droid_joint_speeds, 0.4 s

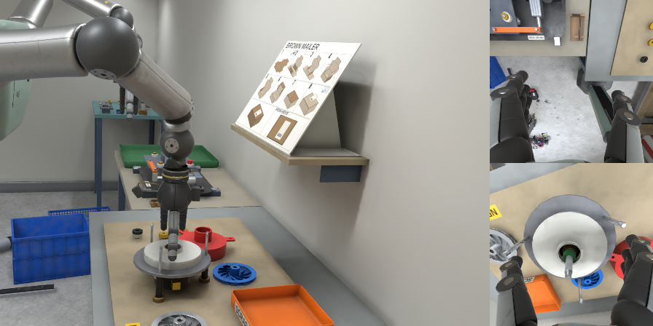R joints 104 41 -123 108 -65 3 71, 494 -233 120, 0 -1 -100, 11 99 -1, 126, tips 0 -87 138, 23 86 139, 0 85 140, -23 87 139. L joints -8 132 7 126 -60 30 -129, 399 392 322, 0 0 -100, 0 -100 0, 126, tips 0 76 145, 23 -74 147, 0 -74 147, -23 -74 147. Torso joints 836. Base. Camera 372 -1280 572, 25 94 -23, 97 -24 8

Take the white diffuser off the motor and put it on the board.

[-0.10, -0.02, -0.02, -0.06, 0.06, -0.06, -0.03, 0.00, 0.000, 0.015, 0.007, 0.000, -0.007, 0.004, 0.000, -0.010, 0.005, 0.000, -0.007, 0.004, 0.00, 0.00, 0.00, 0.00, 0.00, 0.00, 0.00, 0.00, 0.000, 0.000, 0.000, 0.000, 0.000, 0.000, 0.000, 0.000, 0.000, 0.000, 0.000, 0.000, 0.000, 0.000, 0.000, 0.000]
